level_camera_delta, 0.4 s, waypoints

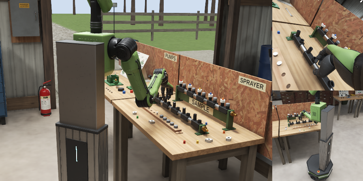R 219 629 2094, 0 100 0, 64 0 76, 20, tips 15 29 124, 24 65 125, 6 64 125, -10 40 66. Base. Camera 743, 0 27 96, 100 -2 0

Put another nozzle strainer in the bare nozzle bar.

R393551551501457500501t500500500i500500500m500500500r500500500 B500500500
